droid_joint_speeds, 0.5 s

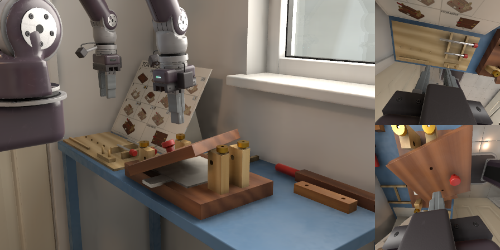R joints -18 21 32 94 -2 29 100, 441 -71 185, 7 1 -100, -98 -16 -7, 0. L joints 19 26 28 87 0 39 -20, 453 329 192, -1 0 -100, -1 -100 0, 36. Torso joints 758. Base. Camera -123 -876 409, 58 78 -24, 80 -59 -1

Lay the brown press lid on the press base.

[-0.24, 0.00, 0.09, 0.03, -0.75, 0.12, 0.56, 0.61, 0.00, 0.00, 0.00, 0.00, 0.00, 0.00, 0.00, 0.62, 0.000, 0.000, 0.000, 0.000]
